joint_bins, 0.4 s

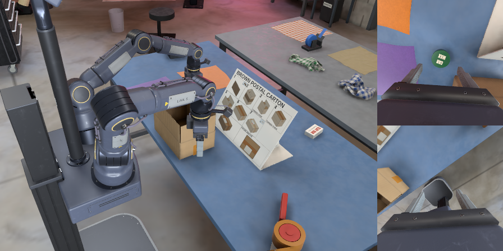R joints -67 -14 -64 113 -33 76 46, 329 -314 303, 1 0 -100, -53 -85 0, 80. L joints 0 65 -13 47 -9 68 -3, 655 265 108, -1 0 -100, -1 -100 0, 89. Torso joints 564. Base. Camera -169 -1072 1083, 41 68 -61, 86 -51 1

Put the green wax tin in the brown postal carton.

128 128 128 128 128 128 128 185 135 148 129 125 128 111 128 206 128 128 128 128
